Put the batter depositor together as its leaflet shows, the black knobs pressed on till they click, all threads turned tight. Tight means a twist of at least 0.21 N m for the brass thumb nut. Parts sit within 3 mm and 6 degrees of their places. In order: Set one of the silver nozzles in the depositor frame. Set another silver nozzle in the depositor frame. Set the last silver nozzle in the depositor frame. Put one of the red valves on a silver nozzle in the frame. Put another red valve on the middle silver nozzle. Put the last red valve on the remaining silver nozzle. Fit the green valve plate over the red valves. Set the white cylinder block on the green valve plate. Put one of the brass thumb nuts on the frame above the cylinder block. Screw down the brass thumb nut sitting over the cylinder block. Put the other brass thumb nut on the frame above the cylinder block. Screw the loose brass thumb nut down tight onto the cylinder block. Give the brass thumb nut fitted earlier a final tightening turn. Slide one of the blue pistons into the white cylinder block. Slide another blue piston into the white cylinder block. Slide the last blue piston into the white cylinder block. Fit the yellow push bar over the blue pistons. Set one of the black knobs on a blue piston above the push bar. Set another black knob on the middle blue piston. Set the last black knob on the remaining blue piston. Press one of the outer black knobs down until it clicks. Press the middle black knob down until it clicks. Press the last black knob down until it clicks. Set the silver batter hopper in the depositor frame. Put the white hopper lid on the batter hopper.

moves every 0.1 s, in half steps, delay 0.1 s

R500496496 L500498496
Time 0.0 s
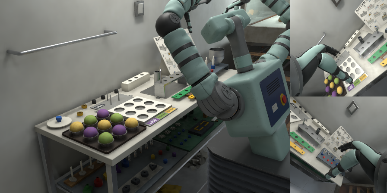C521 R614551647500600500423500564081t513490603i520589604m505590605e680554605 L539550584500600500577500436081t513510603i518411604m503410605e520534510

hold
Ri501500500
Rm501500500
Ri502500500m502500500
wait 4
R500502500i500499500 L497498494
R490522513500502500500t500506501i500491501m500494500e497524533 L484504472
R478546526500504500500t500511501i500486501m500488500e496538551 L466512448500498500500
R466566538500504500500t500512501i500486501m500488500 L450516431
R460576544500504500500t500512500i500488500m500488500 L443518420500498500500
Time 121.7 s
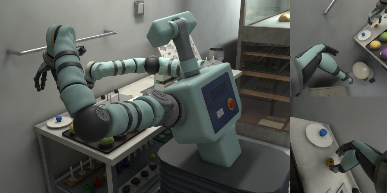C521 R417635570501600500401501516041t513512604i520566605m505566605e507593598 L420578475500600500585500447081t513510603i518411604m503410605e466577409

hold
R503496502
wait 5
R504496500
hold
hold
R505510503
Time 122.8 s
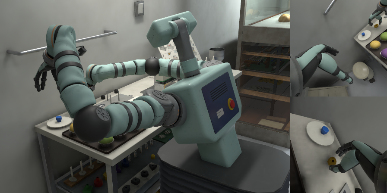C521 R417637570500600500401500516041t513512604i520566605m505566605e508595598 L420578475500600500585500447081t513510603i518411604m503410605e466577409

R504520505499502502500
R503520502
R504516500
R504508500
hold
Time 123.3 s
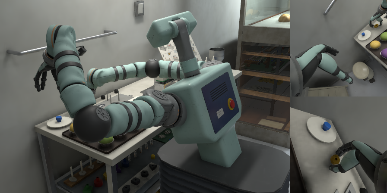C521 R417642571500600500401500517041t513512604i520566605m505566605e508597599 L420578475500600500585500447081t513510603i518411604m503410605e466577409

hold
Rt500503500i500497500m500498500
Rt500505500i500495500m500495500
Rt500505500
Rt500504500i500495500m500495500
Rt500504500i500496500m500496500
Rt500504500i500496500m500496500
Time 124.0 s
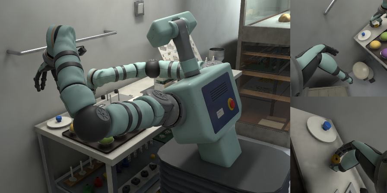C521 R417642571500600500401500517031t513517604i520561605m505561605e508598599 L420578475500600500585500447081t513510603i518411604m503410605e466577409

Rt500504500i500496500m500496500
Rt500504500i500496500m500496500
Rt500499500i500501500m500496500
Rt500501500i500499500m501500500
Rt500507498i500497499m500498499
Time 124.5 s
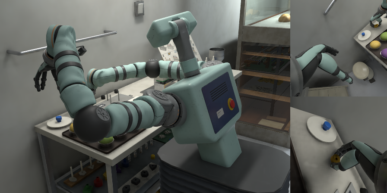C521 R417642571500600500401500517024t513520605i520557605m505556605e508598599 L420578475500600500585500447081t513510603i518411604m503410605e466577409

Rt501514496i499493498m500496498
R503494499t501513497i499494499
R503476499
R504452500i499493499m500495499
R506430502i499493498m500495498
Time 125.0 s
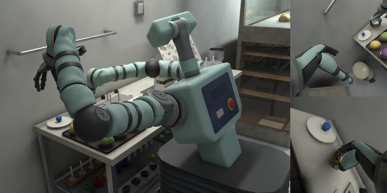C521 R417640571500600500401500517022t513522604i520557605m505556605e508597599 L420578475500600500585500447081t513510603i518411604m503410605e466577409

R508412503
R511398505t501513497i499492498m500494498
R516392508t501515496i499492498
R524394511500494500500m500494498
R535396515500490500500e519448515
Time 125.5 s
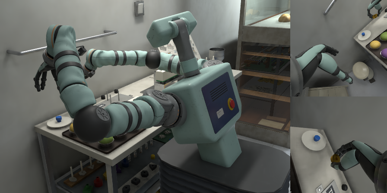C521 R419617572500600500401500517022t513522604i520557605m505555605e509585599 L420578475500600500585500447081t513510603i518411604m503410605e466577409

R550408525500488500500t502515496
R567426536500488500500
R583456544500486500500
R595484549499486497500
R597498553499486497500
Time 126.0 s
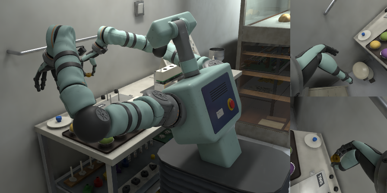C521 R434595580499600500400499505021t513522604i520557605m506555605e520575612 L420578475500600500585500447081t513510603i518411604m503410605e466577409

R597504553498486499500
R598506551498488499500
R598506551499488497500
R598506551499486497500
R598508551499486497500
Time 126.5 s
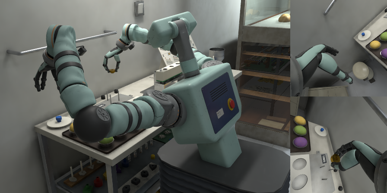C521 R460596594499600500400499493021t513522604i520557605m506555605e544578631 L420578475500600500585500447081t513510603i518411604m503410605e466577409

R598508551499486497500
R598506551499486497500
R597506553499486497500
R599506554499488497500
R598506551498488499500
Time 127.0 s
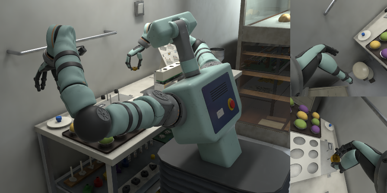C521 R487598608499600500402499479021t513522604i520557605m506555605e573582638 L420578475500600500585500447081t513510603i518411604m503410605e466577409

R596506550498486499500
R590506548499486497500
R582506543501488498500
R565504535501492498500
R549502524499494497500
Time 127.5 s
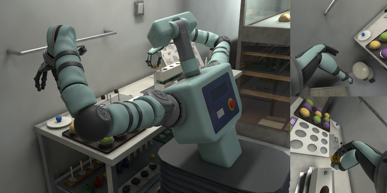C521 R511600621499600499405499467021t513522604i520557605m506555605e603577631 L420578476500600500585500447081t513510603i518411604m503410605e466577409

R526500512
hold
R502498501
R503498499
hold
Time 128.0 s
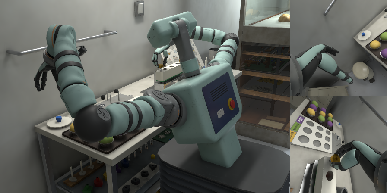C521 R518601625500600499406500465021t513522604i520557605m506555605e609574627 L420578476500600499585500447081t513510603i518411604m503410605e466577409

hold
hold
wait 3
R501498498
R501500498
hold
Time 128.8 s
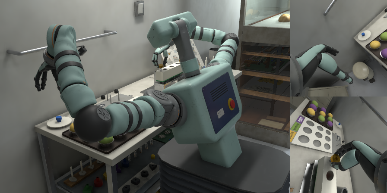C521 R518601625500600499406500465021t513522604i520557605m506555605e609574627 L420578476500600500585500447081t513510603i518411604m503410605e466577409

hold
hold
R503498499499500502500
R502500501496500502500
R502502501496500502500t503515496i499491497m499493497
R503504499
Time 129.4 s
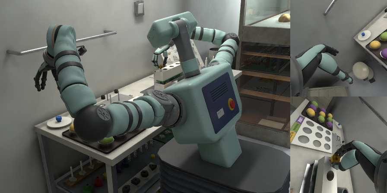C521 R517602625499600498406499465021t513522604i520557605m506555605e609574627 L420578476500600500585500447081t513510603i518411604m503410605e466577409

R503504499
R503504499
R503506499
R503506499m500495499
R501504498
